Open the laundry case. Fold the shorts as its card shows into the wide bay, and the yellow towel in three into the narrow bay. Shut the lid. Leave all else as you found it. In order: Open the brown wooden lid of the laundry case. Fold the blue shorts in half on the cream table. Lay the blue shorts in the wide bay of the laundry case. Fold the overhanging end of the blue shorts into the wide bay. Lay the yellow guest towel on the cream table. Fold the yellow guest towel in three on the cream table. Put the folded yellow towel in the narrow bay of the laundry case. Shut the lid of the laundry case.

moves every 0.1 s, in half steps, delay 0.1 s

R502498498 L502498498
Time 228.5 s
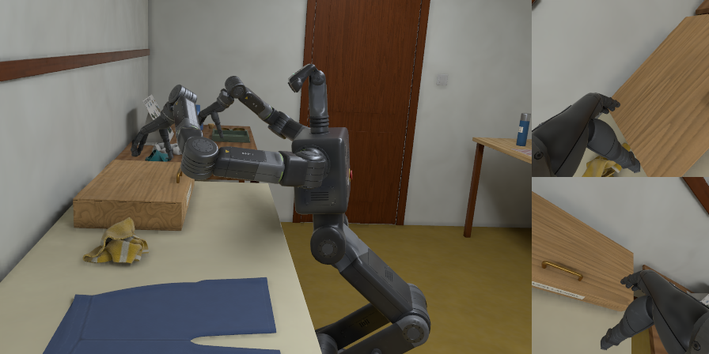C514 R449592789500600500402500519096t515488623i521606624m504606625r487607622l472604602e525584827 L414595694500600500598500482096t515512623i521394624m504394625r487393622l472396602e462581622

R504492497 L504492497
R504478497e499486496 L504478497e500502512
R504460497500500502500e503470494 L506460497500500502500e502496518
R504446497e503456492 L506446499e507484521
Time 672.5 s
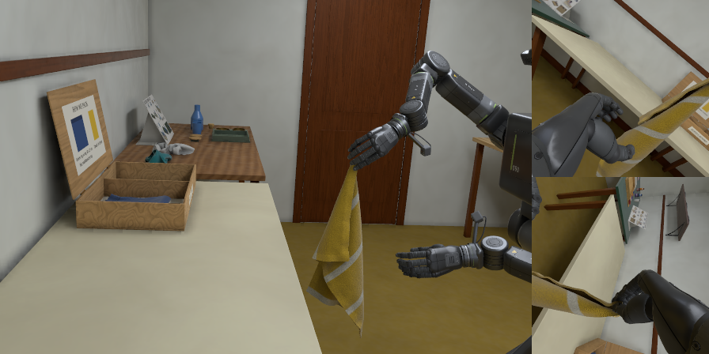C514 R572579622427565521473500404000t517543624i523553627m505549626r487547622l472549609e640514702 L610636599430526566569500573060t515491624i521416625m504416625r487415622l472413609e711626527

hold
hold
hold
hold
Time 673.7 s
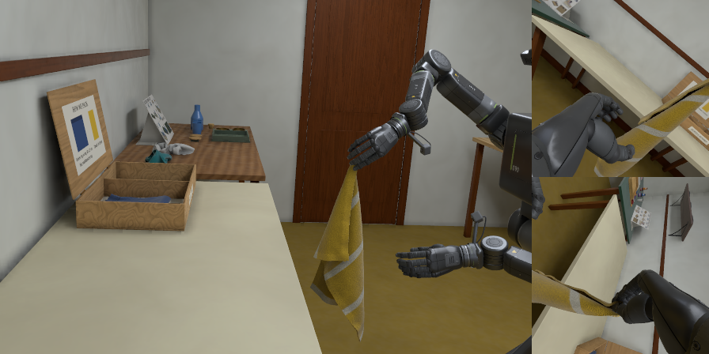C514 R572579622428565525472506404000t517543624i523553627m505549626r487547622l472549609e641512698 L610636599430526566569500573060t515491624i521416625m504416625r487415622l472413609e711626527

R502496500515502490500
R502498500515500490500e496502482
R500498500517500492500
R500498500517502490500e492510483
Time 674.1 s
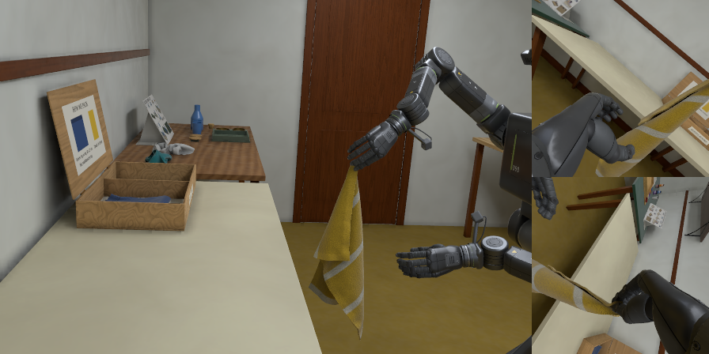C514 R572579622433567533472519406000t517543624i523553627m505549626r487547622l472549609e640511694 L610636599430526566569500573060t515491624i521416625m504416625r487415622l472413609e711626527

R500496500517502490500
R500498500517502490500e488516485
R500498500515500492500
R502500502515500492500e490514483
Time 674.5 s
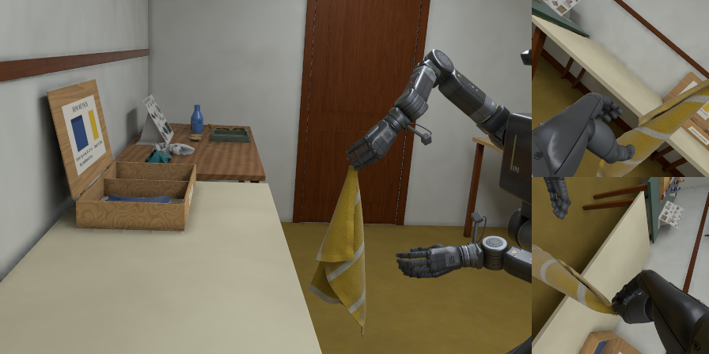C514 R572579622439567542473532409000t517543624i523553627m505549626r487547622l472549609e638514690 L610636599430526566569500573060t515491624i521416625m504416625r487415622l472413609e711626527

R500498502517502492500
R500498500517502490500e487520478
R500496498517500490500
R500500502515500492500e489518481
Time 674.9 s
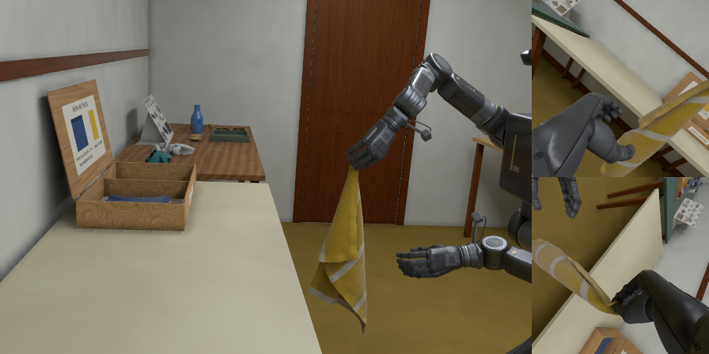C514 R573579622443566550475544414000t517543624i523553627m505549626r487547622l472549609e636517686 L610636599430526566569500573060t515491624i521416625m504416625r487415622l472413609e711626527

R502498502509500495500
hold
hold
hold
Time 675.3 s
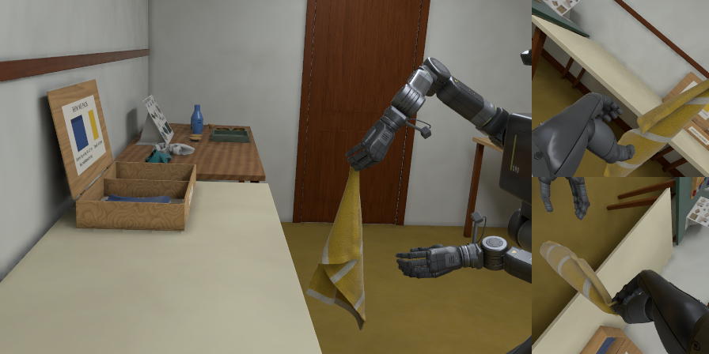C514 R573579622446564554477550417000t517543624i523553627m505549626r487547622l472549609e635519684 L609636599430526566569500573060t515491624i521416625m504416625r487415622l472413609e711626527

hold
hold
hold
hold
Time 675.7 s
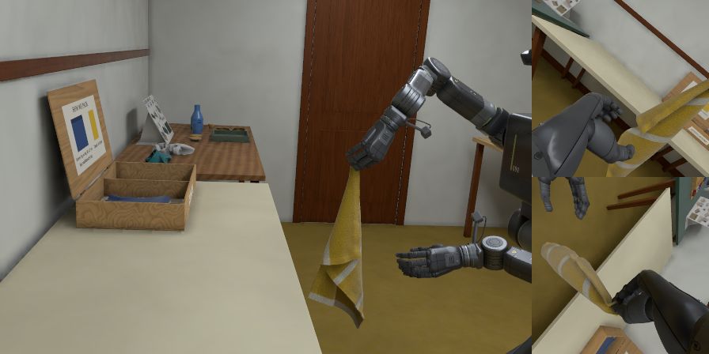C514 R573579622445564554477550417000t517543624i523553627m505549626r487547622l472549609e635519684 L609636599430526566569500573060t515491624i521416625m504416625r487415622l472413609e711626527

hold
hold
hold
hold
hold
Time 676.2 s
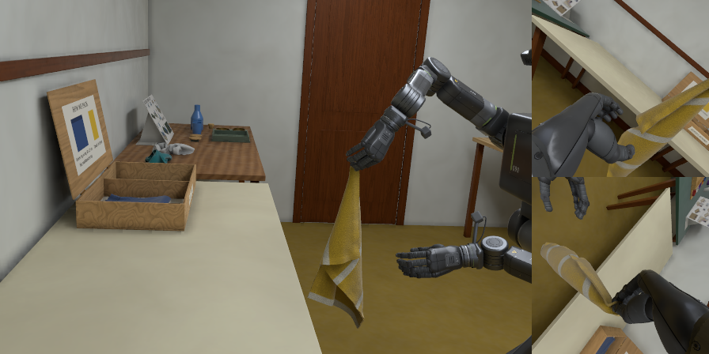C514 R573579622445564554477550416000t517543624i523553627m505549626r487547622l472549609e635519684 L609636599430526566569500573060t515491624i521416625m504416625r487415622l472413609e711626527

hold
hold
hold
hold
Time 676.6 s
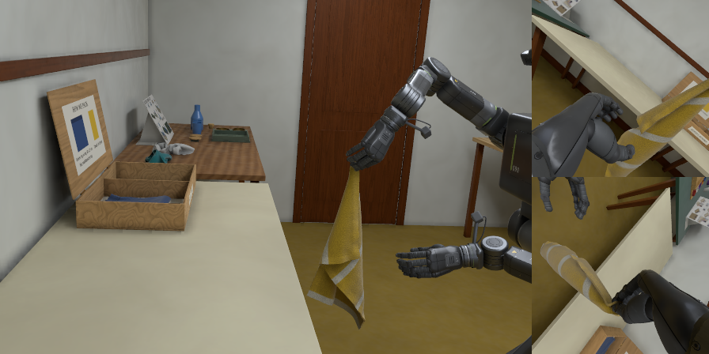C514 R573579622445564554477550416000t517543624i523553627m505549626r487547622l472549609e635519684 L609636599430526566569500573060t515491624i521416625m504416625r487415622l472413609e711626527

hold
hold
hold
hold
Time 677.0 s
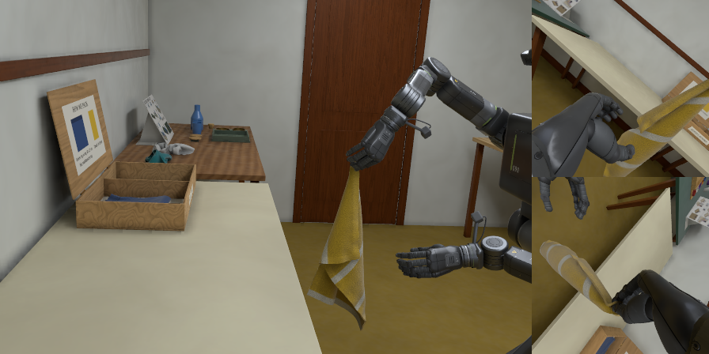C514 R573579622445564554477550416000t517543624i523553627m505549626r487547622l472549609e635519684 L609636599430526566569500573060t515491624i521416625m504416625r487415622l472413609e711626527

hold
hold
R501498504495500505500
R503498504487500510500
R503496506483500510500
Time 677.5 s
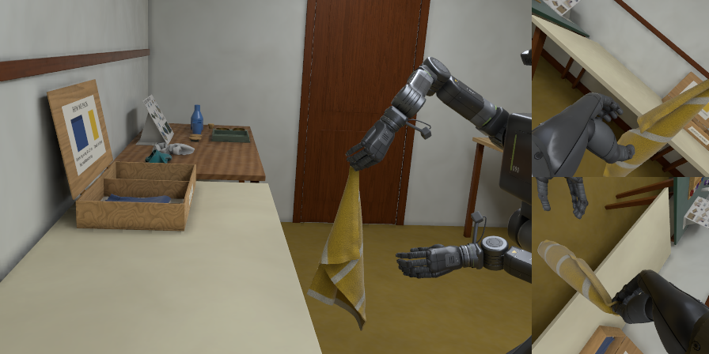C514 R572579622443565551475546415000t517543624i523553627m505549626r487547622l472549609e636518687 L609636599430526566569500573060t515491624i521416625m504416625r487415622l472413609e711626527

R503496506483498510500
R503498504485498510500
R504500503485498510500e498506531
R503498504485498510500
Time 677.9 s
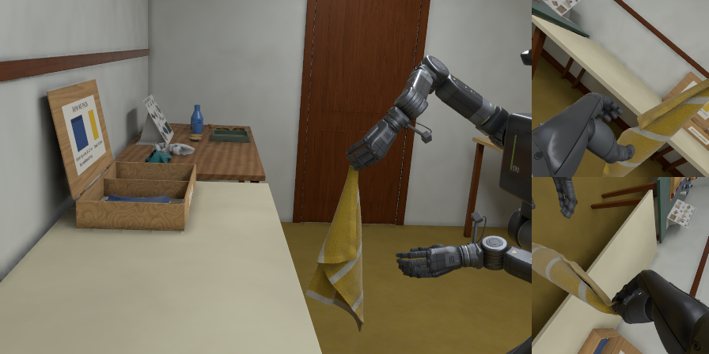C514 R573579622438566543473534410000t517543624i523553627m505549626r487547622l472549609e636518693 L610636599430526566569500573060t515491624i521416625m504416625r487415622l472413609e711626527

R503498504484498512500e495516535
R503498504484498512500
R503500506483498510500
R503498506483500510500
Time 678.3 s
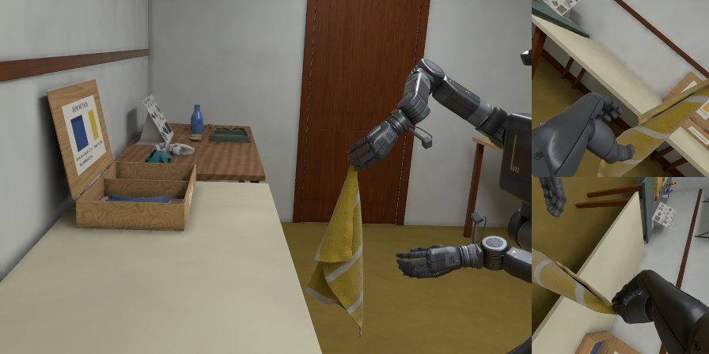C514 R573579622432565534472521406000t517543624i523553627m505549626r487547622l472549609e635520700 L609636599430526566569500573060t515491624i521416625m504416625r487415622l472413609e711626527

R503498504485500510500
R503498504485498510500
R502498502485498512500
R503498504484498512500
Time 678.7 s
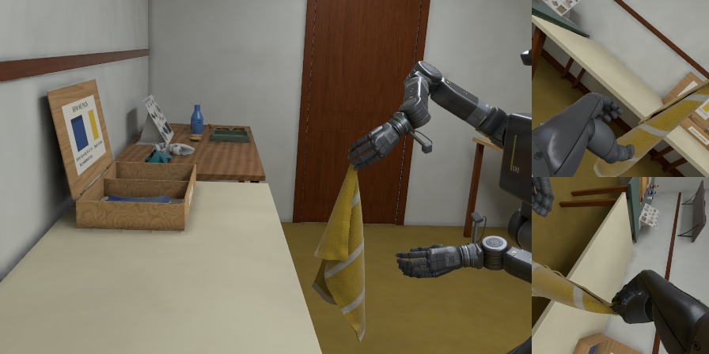C514 R573579622427563527472508404000t517543624i523553627m505549626r487547622l472549609e635523705 L610636599430526566569500573060t515491624i521416625m504416625r487415622l472413609e711626527

R503498504485498512500
R503500504494500513500e497510510
R502498502500500516500
R502496500505500520500
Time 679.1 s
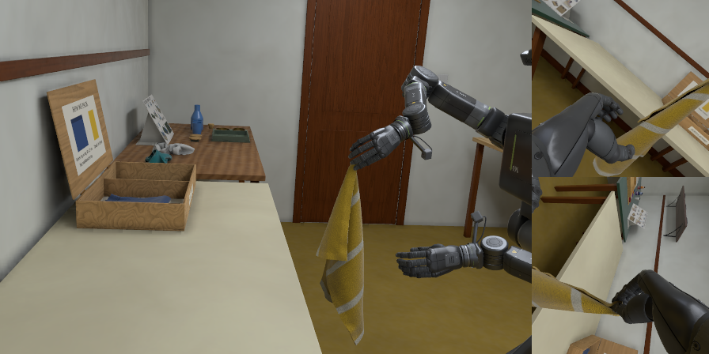C514 R573579622421557523472500404000t517543624i523553627m505549626r487547622l472549609e634526707 L609636599430526566569500573060t515491624i521416625m504416625r487415622l472413609e711626527

R502496502505500520500
R502496502505500520500
R502496502505500520500
R502496502505502520500
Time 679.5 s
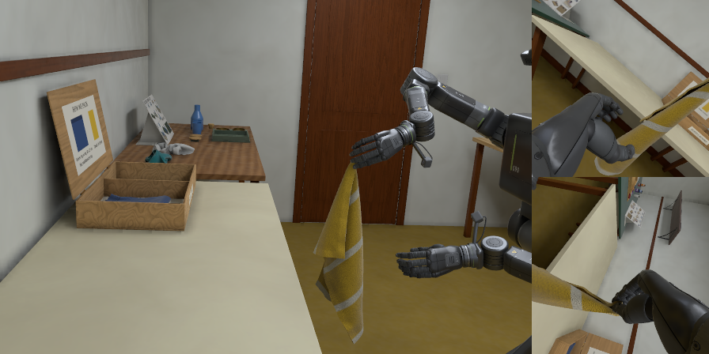C514 R573578622414545524472499404000t517543624i523553627m505549626r487547622l472549609e633528707 L610636599430526566569500573060t515491624i521416625m504416625r487415622l472413609e711626527

R504496501504502518500
R502496500504500518500e496502488
R502496500504500518500
R502496502502500512500
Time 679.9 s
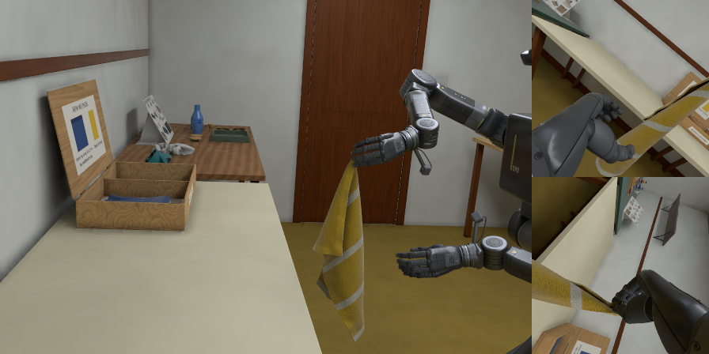C514 R573577622409533526472499404000t517543624i523553627m505549626r487547622l472549609e632529705 L610636599430526566569500573060t515491624i521416625m504416625r487415622l472413609e711626527

hold
R500498502500500502500
hold
hold
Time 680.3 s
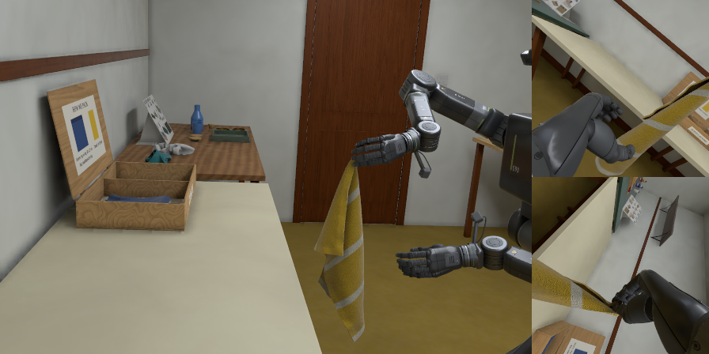C514 R573577622408530526472498404000t517543624i523553627m505549626r487547622l472549609e632529704 L610636599430526566569500573060t515491624i521416625m504416625r487415622l472413609e711626527

hold
hold
hold
hold
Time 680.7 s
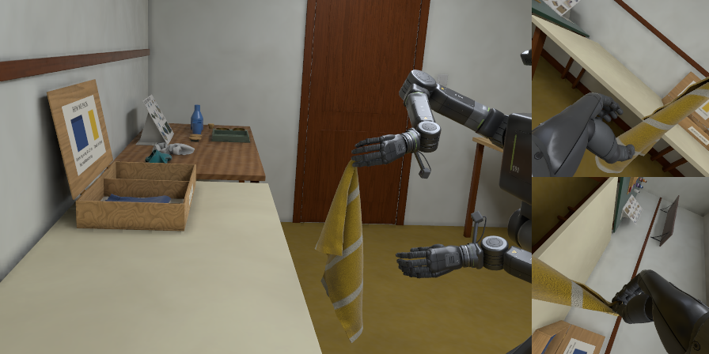C514 R573577622408530526472498404000t517543624i523553627m505549626r487547622l472549609e632529704 L610636599430526566569500573060t515491624i521416625m504416625r487415622l472413609e711626527

hold
hold
hold
hold
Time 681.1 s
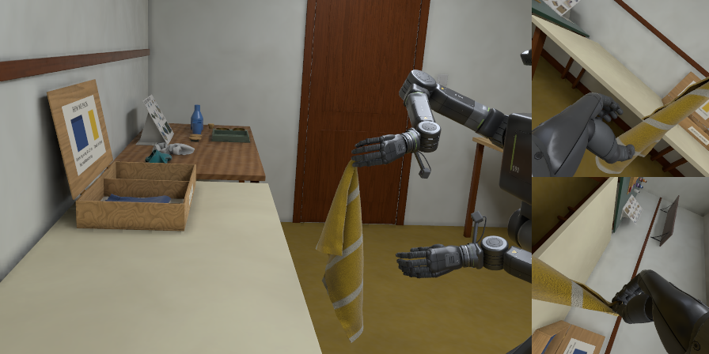C514 R573577622408530526472498404000t517543624i523553627m505549626r487547622l472549609e632529704 L610636599430526566569500573060t515491624i521416625m504416625r487415622l472413609e711626527

hold
hold
hold
hold
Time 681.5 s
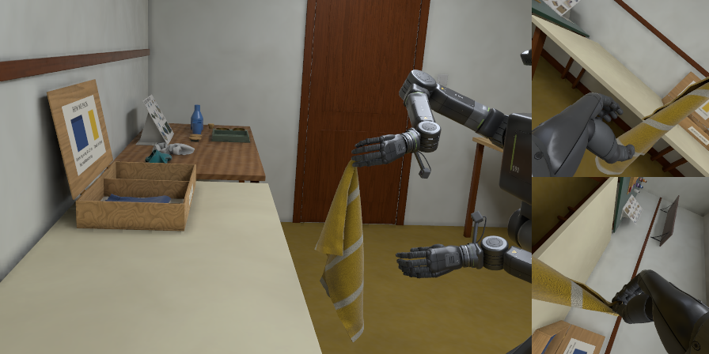C514 R573577622408530526472498404000t517543624i523553627m505549626r487547622l472549609e632529704 L610636599430526566569500573060t515491624i521416625m504416625r487415622l472413609e711626527

hold
hold
hold
hold
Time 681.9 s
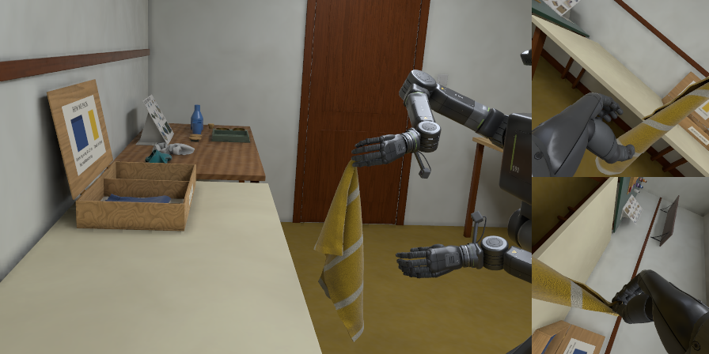C514 R573577622408530526472498404000t517543624i523553627m505549626r487547622l472549609e632529704 L610636599430526566569500573060t515491624i521416625m504416625r487415622l472413609e711626527

hold
L478494499505502505500t500497500i500501500r500502500l500502500e502508514
L457488498510502511500t500492500i500504500m500502500e500520528
L447486497512502513500t500497500i500502500m500501500e497526539
L445486497512504513500t500501500m500502500e496528545
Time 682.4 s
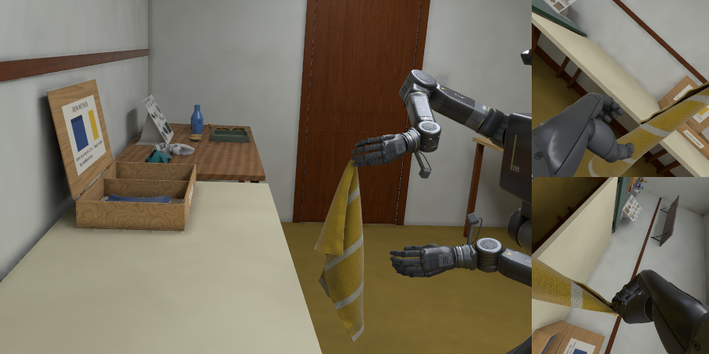C514 R573577622408530526472498404000t517543624i523553627m505549626r487547622l472549609e632529704 L602634599430518569570500572053t515486624i521418625m504417625r487417622l472415609e711629532

L445486497514504514500e495528549
L447486497514502514500e493530555
R502498502 L447486497512502513500e490532564
L451486499512502511500e488528564
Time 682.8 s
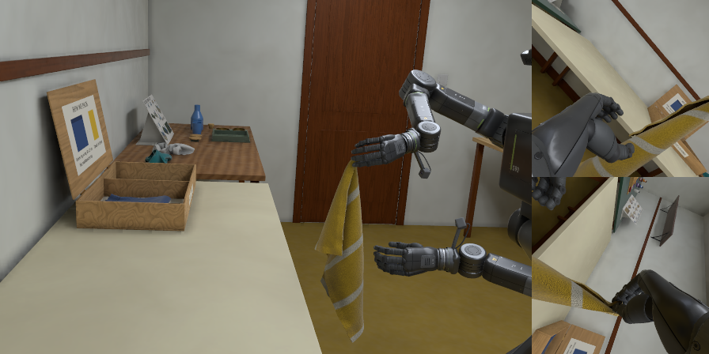C514 R573577622408530526472498404000t517543624i523553627m505549626r487547622l472549609e632529704 L591631598430505572572500570056t515488624i521418625m504418625r487417622l472415609e709635543

L467490498507500507500e492516543
L488494500503500504500e496506519
Le501502504
hold
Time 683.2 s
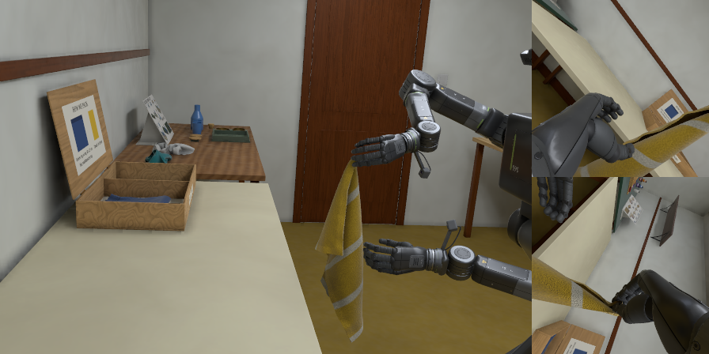C514 R573577622408530526472498404000t517543624i523553627m505549626r487547622l472549609e632529704 L586630598431500572572500569056t515488624i521418625m504418625r487417622l472415609e708637549

hold
hold
hold
L503498504
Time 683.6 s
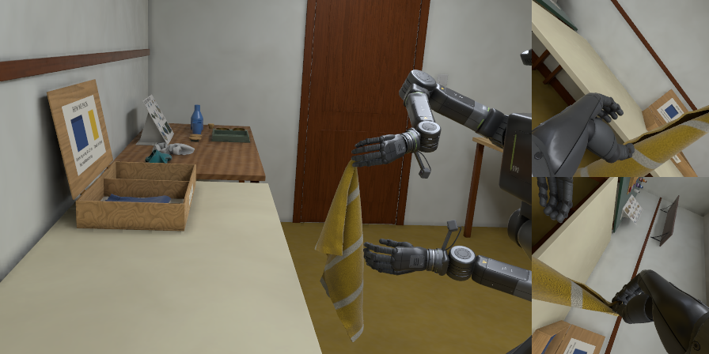C514 R573577622408530526472498404000t517543624i523553627m505549626r487547622l472549609e632529704 L586630598431500572572500569056t515489624i521418625m504418625r487417622l472415609e708638549

hold
L503498504
hold
hold
hold
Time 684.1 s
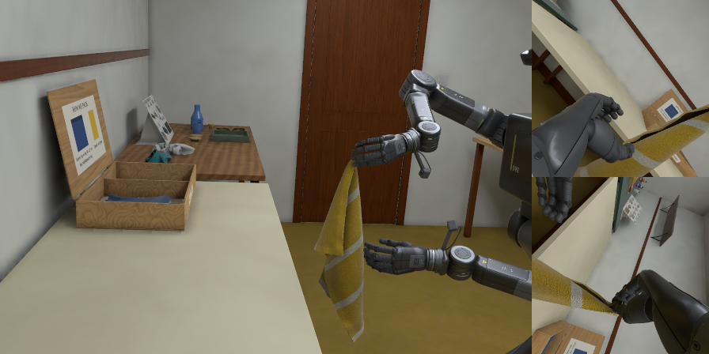C514 R573577622408530526472498404000t517543624i523553627m505549626r487547622l472549609e632529704 L587630598431500572572500569056t515489624i521418625m504418625r487417622l472415609e708638549

L488518504497494496500e495506523
L475536507493490491500e491514550
L467548512490488489500e486516562
L467548512490488489500
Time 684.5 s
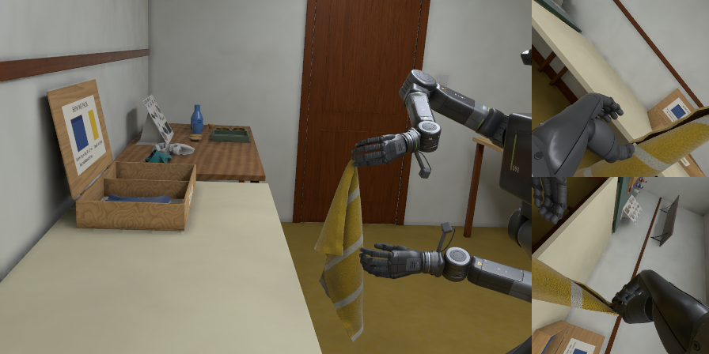C514 R573577622408530526472498404000t517543624i523553627m505549626r487547622l472549609e632529704 L582636599427506568568499573056t515489624i521418625m504418625r487417622l472415609e706640557

L467546512490486489500
L469544510490486489500e470502532
L469546510488488489500
L471544508490488489500
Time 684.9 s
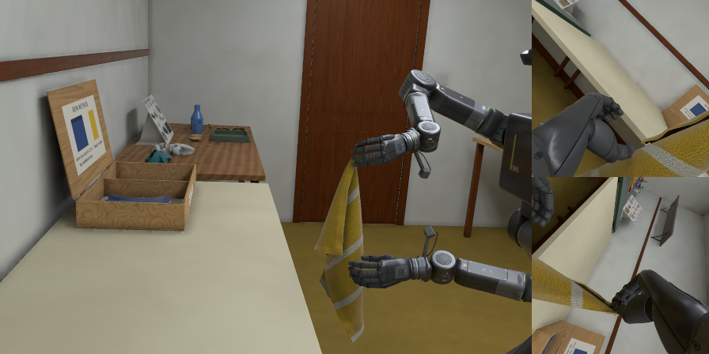C514 R573577622408530526472498404000t517543624i523553627m505549626r487547622l472549609e632529704 L575647601422516560561500579056t515489624i521418625m504418625r487417622l472415609e700641565

L483528506495492493500
hold
L502498500
hold
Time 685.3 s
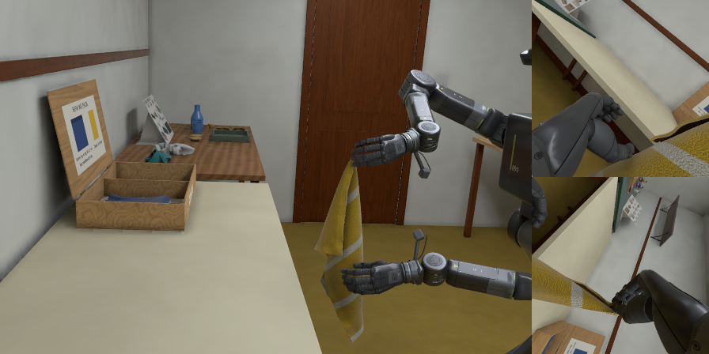C514 R573577622408530526472498404000t517543624i523553627m505549626r487547622l472549609e632529704 L572651602420520557558500581056t515489624i521418625m504418625r487417622l472415609e698641569

hold
hold
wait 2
L493500505498498500500
L484504512498494498500
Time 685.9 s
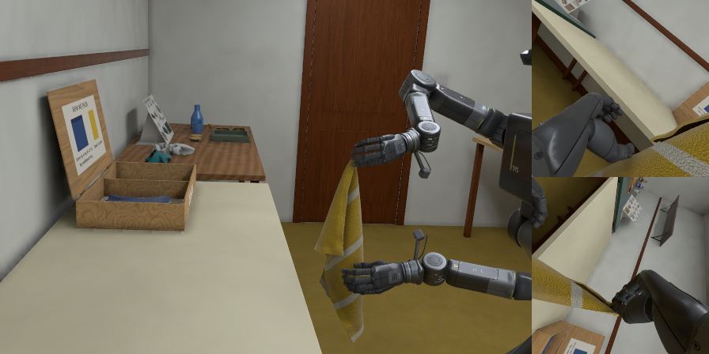C514 R573577622408530526472498404000t517543624i523553627m505549626r487547622l472549609e632529704 L572651602420520557558500581056t515489624i521418625m504418625r487417622l472415609e698641569

L478504517500494498500
L478504517500494498500
L480504515498494498500
L480506515498494498500
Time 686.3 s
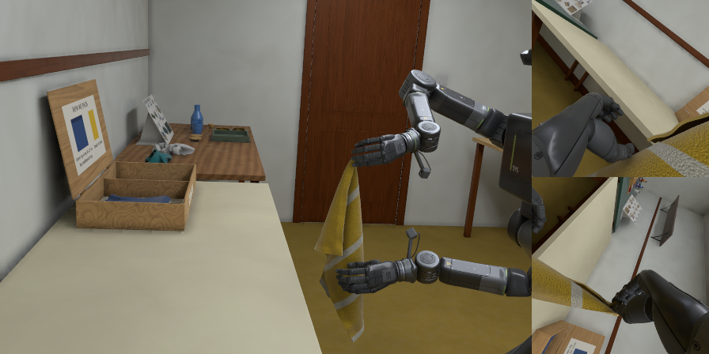C514 R573577623408530526472498404000t517543624i523553627m505549626r487547622l472549609e632529704 L568652605418522553555500584056t515489624i521418625m504418625r487417622l472415609e693640576

L480504515498494498500e472492518
L480504517500494498500e471492510
L482504517500494498500e471492508
L486504518500496498500e475492509
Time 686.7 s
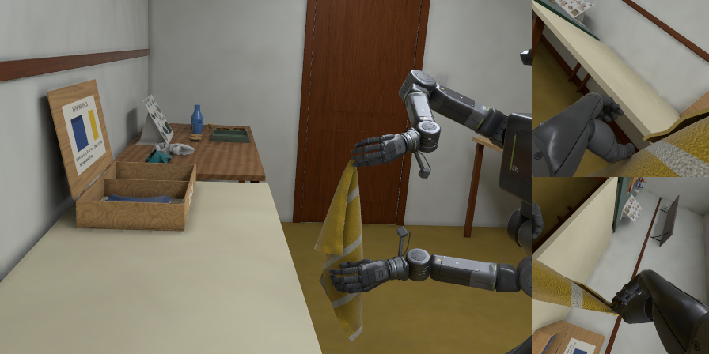C514 R573577622408530526472498404000t517543624i523553627m505549626r487547622l472549609e632529704 L563654608417524550551500586056t515489624i521418625m504418625r487417622l472415609e688638579

L495500521e485492506
L505498525e490496503
L510498527e494498503
L510498527e494498503
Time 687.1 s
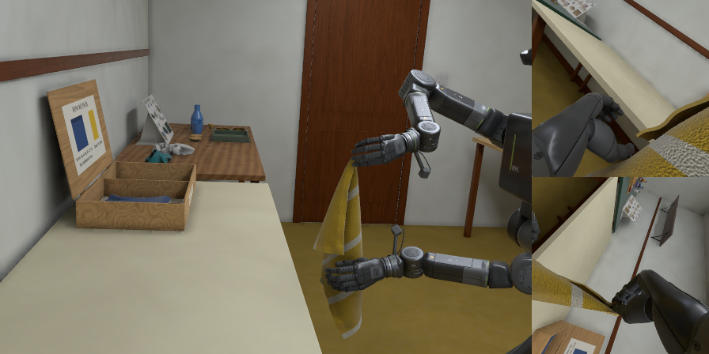C514 R573577622408530526472498404000t517543624i523553627m505549626r487547622l472549609e632529704 L562654613416524549550500587056t515489624i521418625m504418625r487417622l472415609e685637580

L508498527e492498503
L507498525e492498503
L506498515e496498503
L505496505e498500500
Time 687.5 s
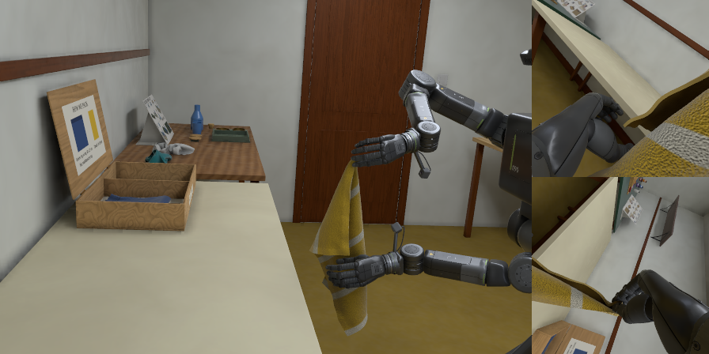C514 R573577623408530526472498404000t517543624i523553627m505549626r487547622l472549609e632529704 L563655618416524549550500587056t515489624i521418625m504418625r487417622l472415609e684637581

hold
hold
hold
hold
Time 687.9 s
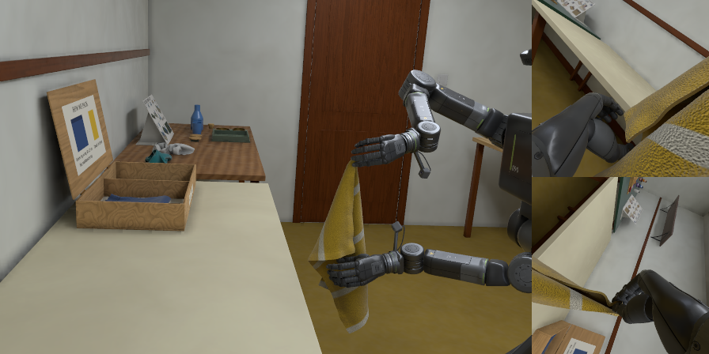C514 R573577622408530526472498404000t517543624i523553627m505549626r487547622l472549609e632529704 L564654618416524549550500587056t515489624i521418625m504418625r487417622l472415609e685637581

hold
hold
hold
L502498498
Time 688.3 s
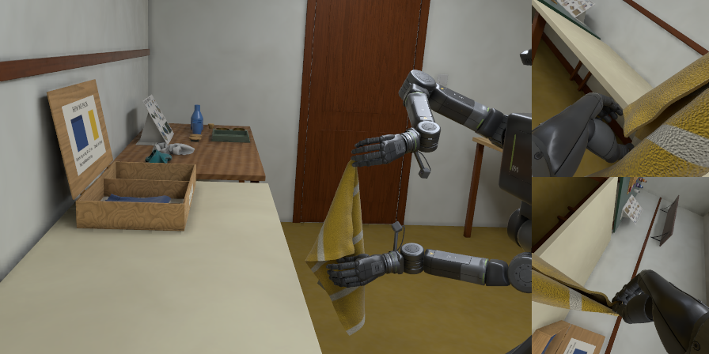C514 R573577623408530526472498404000t517543624i523553627m505549626r487547622l472549609e632529704 L564654618416524549550500587056t515489624i521418625m504418625r487417622l472415609e684637581

hold
hold
hold
hold
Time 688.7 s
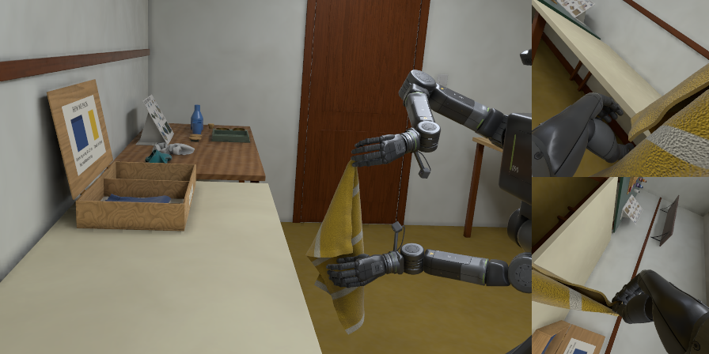C514 R573577623408530526472498404000t517543624i523553627m505549626r487547622l472549609e632529704 L563654618416524549550500587056t515489624i521418625m504418625r487417622l472415609e685637580

hold
hold
hold
hold
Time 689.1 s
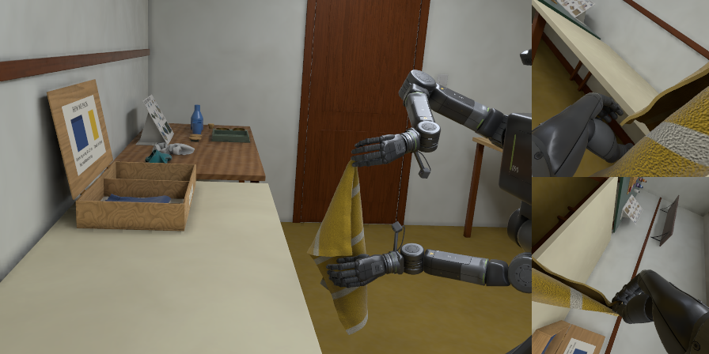C514 R573577623408530526472498404000t517543624i523553627m505549626r487547622l472549609e632529704 L564654618416524549550500587056t515489624i521418625m504418625r487417622l472415609e685637580

hold
hold
hold
hold
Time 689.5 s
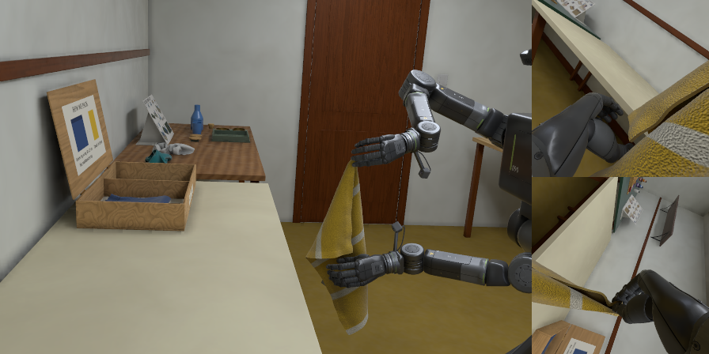C514 R573577623408530526472498404000t517543624i523553627m505549626r487547622l472549609e632529704 L564654618416524549550500587056t515489624i521418625m504418625r487417622l472415609e685637580

hold
hold
hold
hold
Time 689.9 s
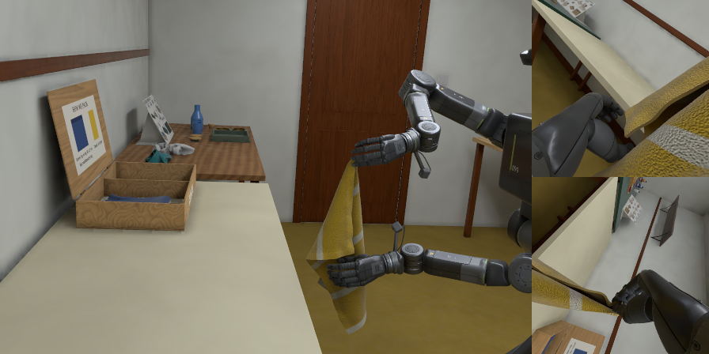C514 R573577623408530526472498404000t517543624i523553627m505549626r487547622l472549609e632529704 L564654618416524549550500587056t515489624i521418625m504418625r487417622l472415609e685637580

hold
hold
hold
hold
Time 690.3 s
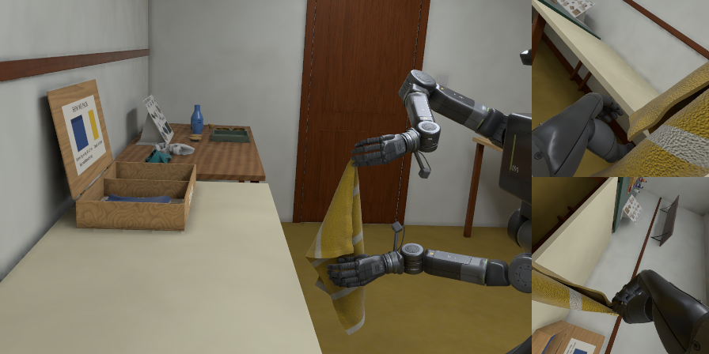C514 R573577623408530526472498404000t517543624i523553627m505549626r487547622l472549609e632529704 L564654618416524549550500587056t515489624i521418625m504418625r487417622l472415609e685637580

hold
hold
hold
hold
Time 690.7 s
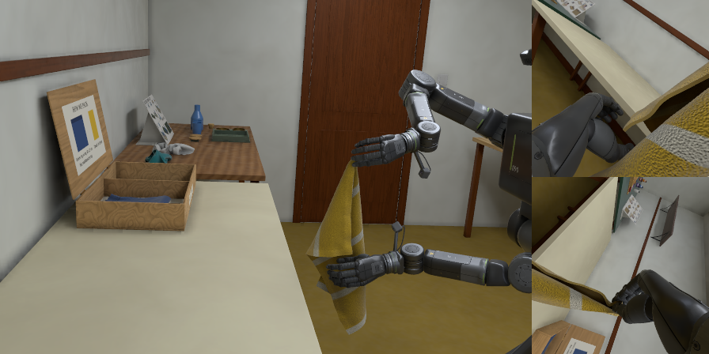C514 R573577623408530526472498404000t517543624i523553627m505549626r487547622l472549609e632529704 L564654618416524549550500587056t515489624i521418625m504418625r487417622l472415609e685637580

hold
hold
hold
hold
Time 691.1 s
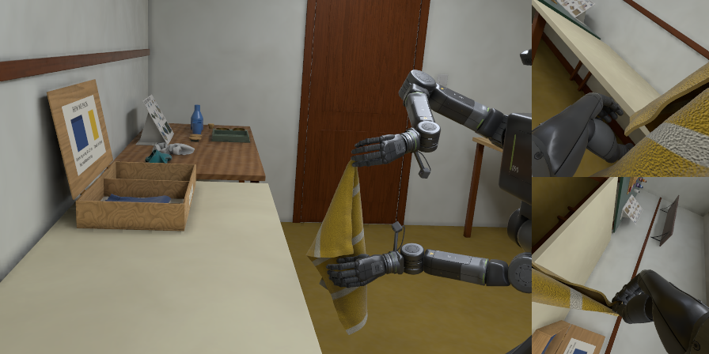C514 R573577623408530526472498404000t517543624i523553627m505549626r487547622l472549609e632529704 L564654618416524549550500587056t515489624i521418625m504418625r487417622l472415609e685637580

hold
hold
hold
hold
